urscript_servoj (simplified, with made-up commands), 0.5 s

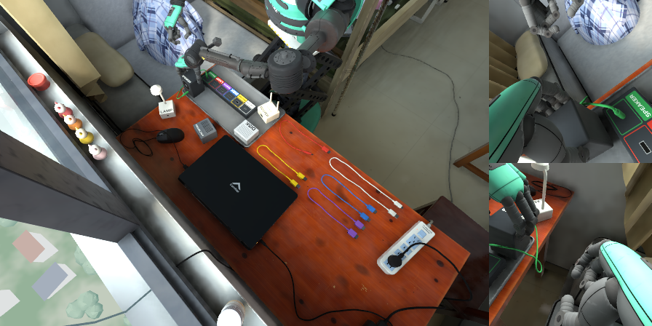R joints 31 81 -29 124 82 -46 29, 460 -220 112, -9 36 -93, 97 25 0, 14, tips 17 26 106, 17 68 107, 7 43 74, -10 41 66, -21 39 59. L joints 102 29 -103 95 100 -42 -18, 498 -44 85, 2 2 -100, -21 98 1, 59, tips 15 -11 125, 20 -85 125, 4 -86 125, -13 -85 121, -27 -86 110. Torso joints 211. Base. Camera 670 735 878, -18 -37 -91, -87 50 -3
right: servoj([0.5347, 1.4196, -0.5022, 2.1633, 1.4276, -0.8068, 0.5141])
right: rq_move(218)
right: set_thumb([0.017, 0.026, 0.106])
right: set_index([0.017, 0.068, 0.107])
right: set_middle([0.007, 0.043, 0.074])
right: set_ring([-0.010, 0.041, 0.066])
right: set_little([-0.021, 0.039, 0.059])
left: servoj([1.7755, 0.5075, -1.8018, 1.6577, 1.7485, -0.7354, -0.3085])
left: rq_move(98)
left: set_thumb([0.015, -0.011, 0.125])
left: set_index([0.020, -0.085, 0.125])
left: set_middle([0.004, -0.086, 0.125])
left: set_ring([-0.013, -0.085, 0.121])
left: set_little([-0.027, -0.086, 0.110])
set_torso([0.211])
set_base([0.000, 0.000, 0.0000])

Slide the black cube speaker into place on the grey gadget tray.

right: servoj([0.5340, 1.4204, -0.5021, 2.1634, 1.4284, -0.8056, 0.5136])
right: rq_move(217)
right: set_thumb([0.017, 0.027, 0.106])
right: set_index([0.017, 0.068, 0.108])
right: set_middle([0.007, 0.043, 0.075])
right: set_ring([-0.010, 0.041, 0.065])
left: servoj([1.7774, 0.5064, -1.8023, 1.6579, 1.7474, -0.7369, -0.3069])
left: rq_move(80)
left: set_thumb([0.015, -0.007, 0.124])
left: set_index([0.020, -0.089, 0.125])
left: set_middle([0.003, -0.089, 0.125])
left: set_ring([-0.013, -0.090, 0.121])
left: set_little([-0.027, -0.090, 0.109])
set_base([0.000, 0.000, 0.0005])
